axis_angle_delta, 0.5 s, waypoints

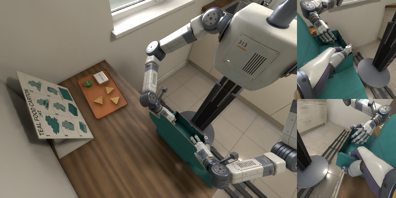R 388 -106 904, -37 8 -93, 0 100 8, 5, tips 19 36 124, 21 56 125, 4 56 124, -12 56 121, -30 56 109. L 382 124 906, -48 -4 -88, 8 99 -9, 9, tips 69 -88 86, 29 -108 120, 6 -115 127, -18 -108 122, -41 -92 105. Base. Camera 777 64 1724, -39 -37 -84, -74 68 4

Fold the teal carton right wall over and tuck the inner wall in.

right position: -0.4 -0.2 0.9; rotation: 0.07 0.97 -0.23 4.5; gripper: 0.0; thumb: -0.2 1.3 -0.4; index: -0.1 -0.7 -0.2; middle: 0.0 -0.1 -0.1; ring: 0.0 0.1 0.0; little: 0.2 0.1 0.0
left position: 0.0 0.0 -0.5; rotation: 0.57 0.69 -0.44 1.3; gripper: 0.8; thumb: -0.4 0.0 0.2; index: 0.1 0.1 0.0; middle: 0.0 0.0 0.0; ring: 0.0 0.1 0.0
base: 0.0 0.0 0.0
